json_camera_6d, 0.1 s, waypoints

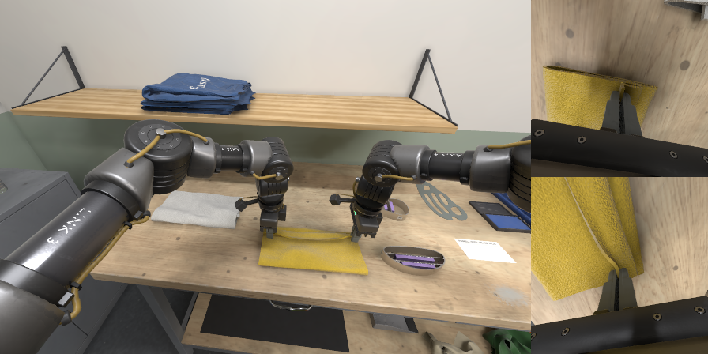R 275 185 665, 1 78 62, 13 -62 77, 3. L 15 176 678, 0 80 60, 12 -60 79, 3. Base. Head 6 34. Camera 713, 0 -82 -57
{"right": {"position": [0.275, 0.185, 0.665], "rotation": [-0.992, -0.072, 0.106, 0.127, -0.619, 0.775], "gripper": 0.003}, "left": {"position": [0.015, 0.176, 0.678], "rotation": [-0.993, -0.070, 0.099, 0.121, -0.601, 0.790], "gripper": 0.003}, "base": [0.000, 0.000, 0.000], "head": [0.098, 0.602]}

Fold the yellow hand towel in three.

{"right": {"position": [0.277, 0.170, 0.663], "rotation": [-0.992, -0.072, 0.106, 0.128, -0.626, 0.769], "gripper": 0.000}, "left": {"position": [0.015, 0.162, 0.674], "rotation": [-0.993, -0.071, 0.099, 0.122, -0.604, 0.787], "gripper": 0.000}, "base": [-0.001, 0.000, -0.001], "head": [0.095, 0.601]}
